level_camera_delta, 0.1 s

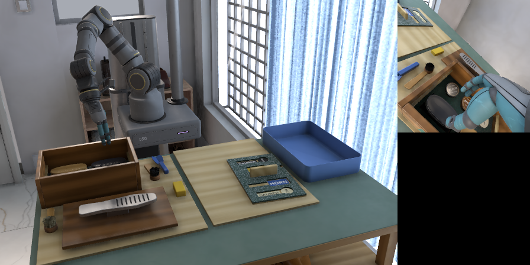R -308 513 1121, 5 99 16, 33 14 -93, 54, tips 13 6 104, 18 73 105, 4 73 105. Base. Camera 659, -1 41 91, 100 3 0

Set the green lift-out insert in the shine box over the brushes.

R509500499500501500485t500510500i500490500m500490500 B500500500
